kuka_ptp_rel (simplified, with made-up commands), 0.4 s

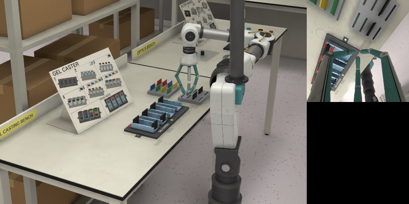R joints 84 111 -70 124 -80 97 27, 268 -451 984, 0 2 -100, -98 20 1, 19, tips 0 -16 199, 14 8 199, -13 8 199. Torso joints 311. Base. Camera -172 1802 1953, 24 -88 -41, -96 -27 1

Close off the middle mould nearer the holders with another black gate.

PTP_REL {A1 1.05, A2 5.44, A3 -4.35, A4 -6.87, A5 -2.21, A6 -1.88, A7 -12.92}
